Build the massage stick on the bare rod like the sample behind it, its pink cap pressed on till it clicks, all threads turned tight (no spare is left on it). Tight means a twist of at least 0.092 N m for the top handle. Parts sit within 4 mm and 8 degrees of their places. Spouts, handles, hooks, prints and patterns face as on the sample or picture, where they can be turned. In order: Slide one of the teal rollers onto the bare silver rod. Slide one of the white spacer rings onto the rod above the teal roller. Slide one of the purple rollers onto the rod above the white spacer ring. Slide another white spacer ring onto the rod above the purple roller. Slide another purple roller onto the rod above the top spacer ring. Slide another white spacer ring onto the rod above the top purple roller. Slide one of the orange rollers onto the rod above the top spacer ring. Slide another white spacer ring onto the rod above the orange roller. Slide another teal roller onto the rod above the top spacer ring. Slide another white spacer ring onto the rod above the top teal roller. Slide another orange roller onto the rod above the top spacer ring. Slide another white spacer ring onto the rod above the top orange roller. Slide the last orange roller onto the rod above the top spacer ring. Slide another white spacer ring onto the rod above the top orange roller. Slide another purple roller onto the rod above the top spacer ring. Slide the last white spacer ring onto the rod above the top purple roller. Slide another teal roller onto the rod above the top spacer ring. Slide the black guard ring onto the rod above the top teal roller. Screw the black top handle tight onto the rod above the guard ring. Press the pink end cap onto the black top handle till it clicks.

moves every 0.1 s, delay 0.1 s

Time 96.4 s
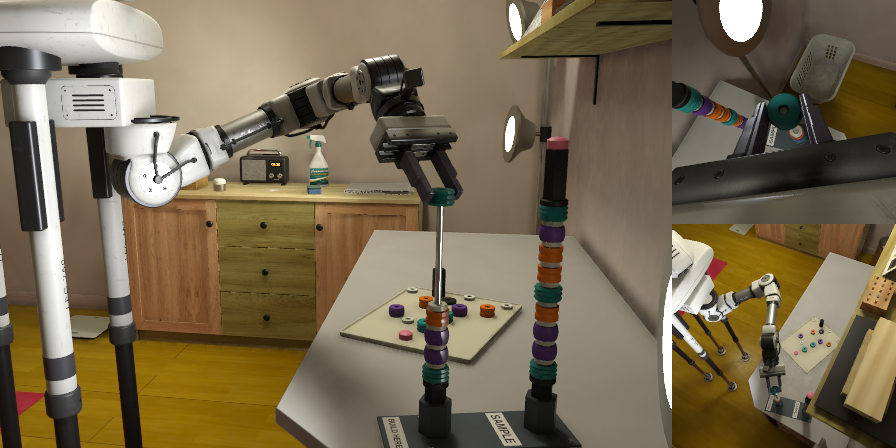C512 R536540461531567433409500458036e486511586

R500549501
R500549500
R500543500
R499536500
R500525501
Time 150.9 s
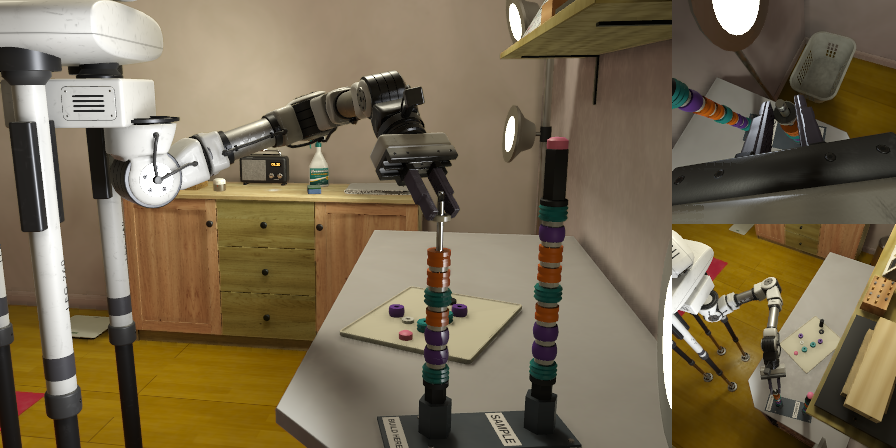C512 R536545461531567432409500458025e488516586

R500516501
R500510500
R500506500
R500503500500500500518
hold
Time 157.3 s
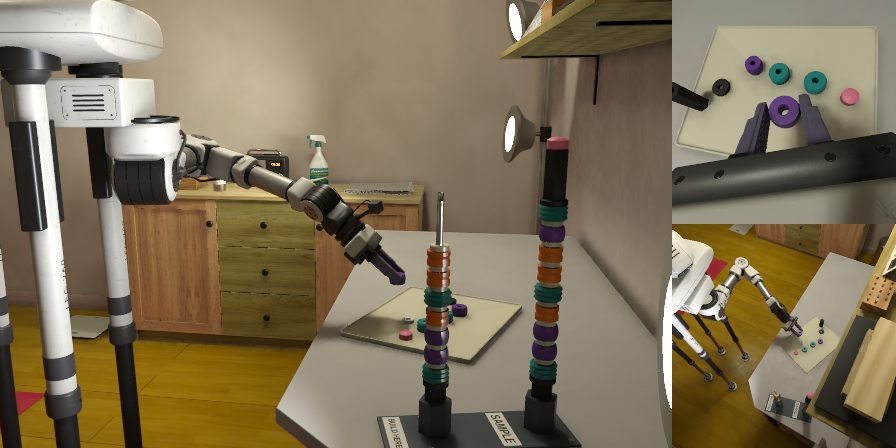C512 R534598574572567483477500403034e417540633

R498460448500506500500e527476496
R498460447500506500500e532476493
R498461448500506500500e533476491
R499461448500506500500e534474489
R498461447500507500500e534475487
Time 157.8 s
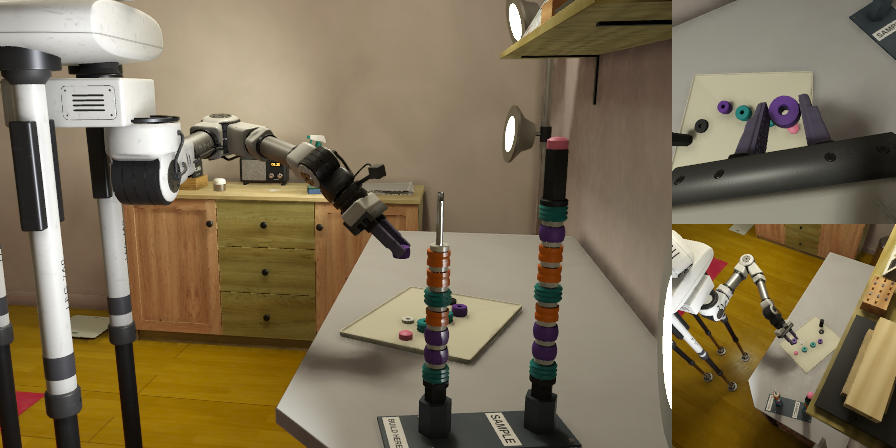C512 R533576546570567476467500406034e432527630

R498460447500510500500e532474484
R498460446499515499500e528475483
R497461445499520499500
R496461445499522500500
R496460445500523500500
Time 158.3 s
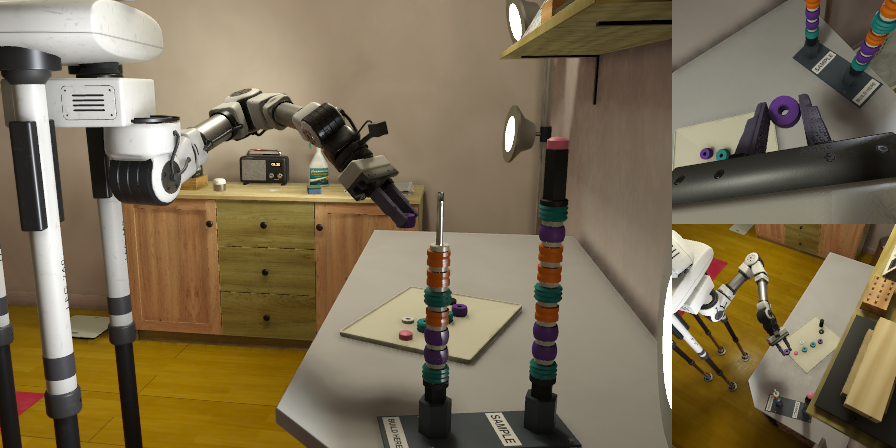C512 R531555516561567458443500418034e449514621

R496460445500523500500
R495461446499523500500
R495464449499523500500
R497468453500522500500
R501478459500515500500
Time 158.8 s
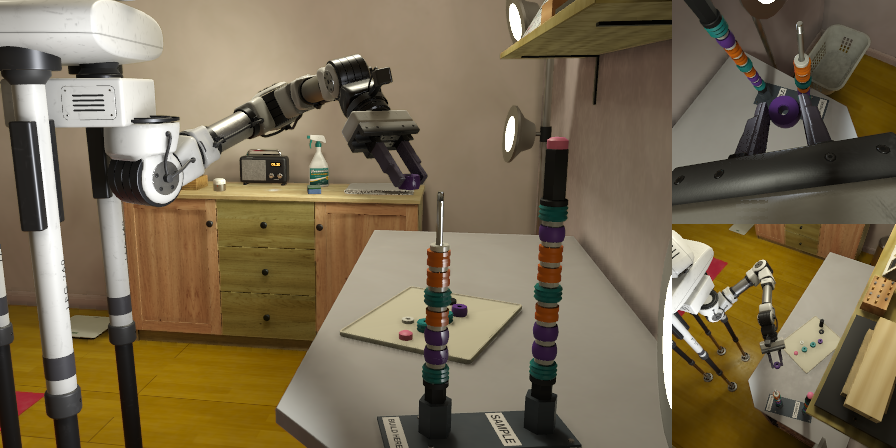C512 R528533485535567435412500452034e472511605

R505487465499507500500
R506495475
R506499484
R505501491
R503501494
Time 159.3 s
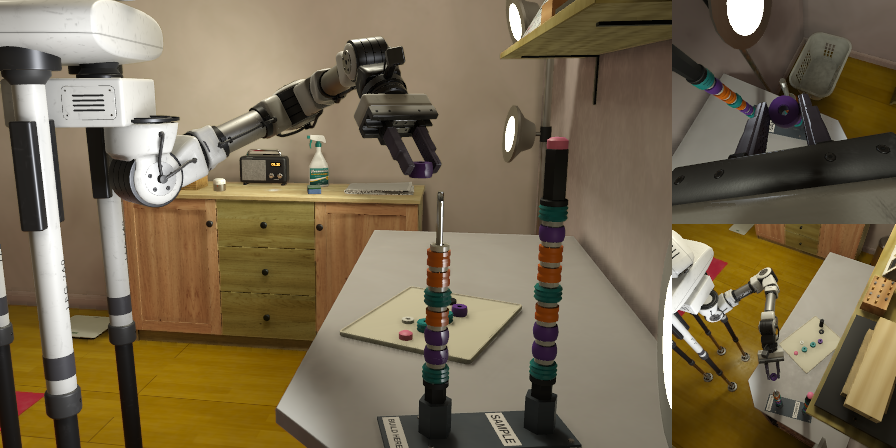C512 R531529473531567432409499458034e479510596

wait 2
R500500500
hold
R500501499
R503501494
R506501487
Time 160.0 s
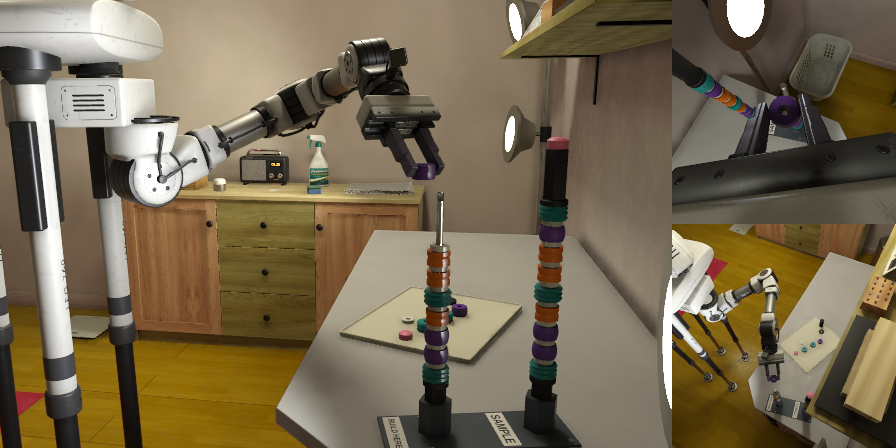C512 R532530471531567432409499458034e481509593

R509501480
R511502476
R508505482
R504507491
R502508498
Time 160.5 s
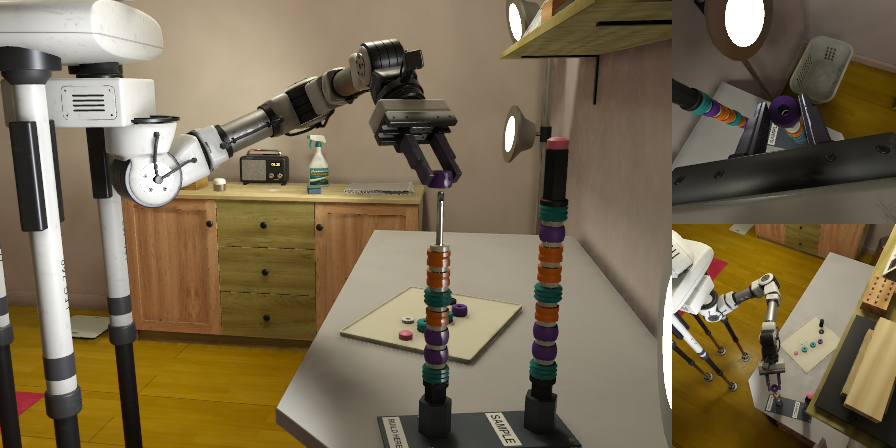C512 R536531462531567433409499458034e486508586

R500509499
R500516500
R500523500
R500529500
R500531501
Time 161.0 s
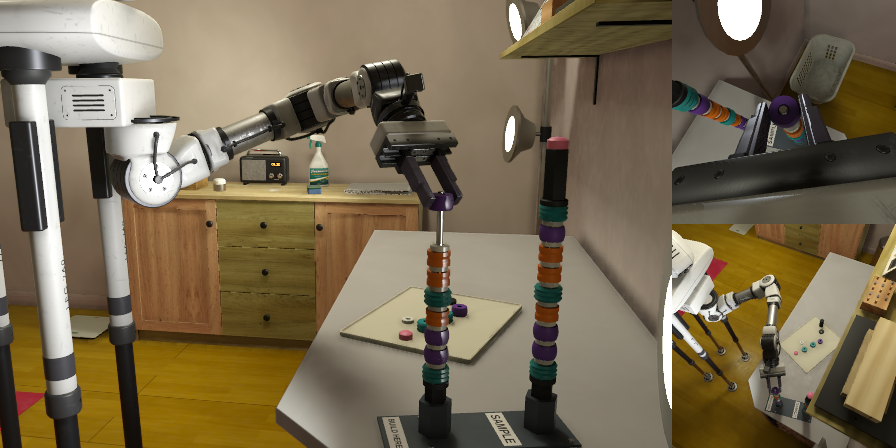C512 R536540461531567432409499458034e487511586

R500525500
R500516500
R499510500
R500505501501500500517
R500502501
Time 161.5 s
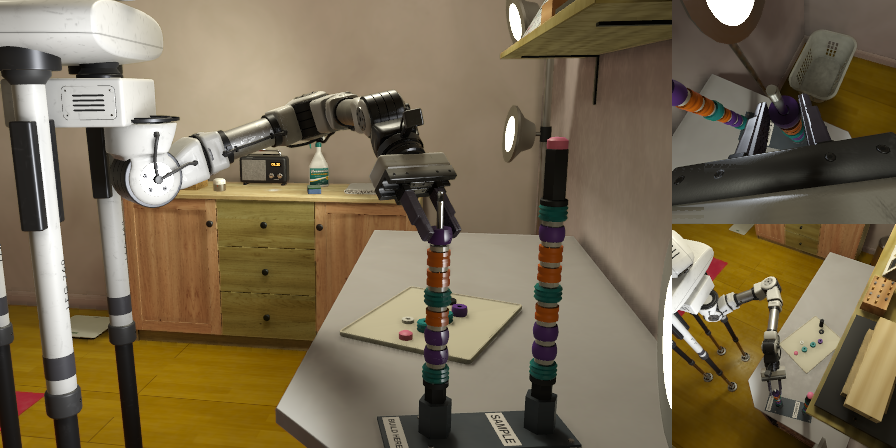C512 R536550461531567432409499458034e488515587

hold
R500500500
hold
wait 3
R498499505
R494498513
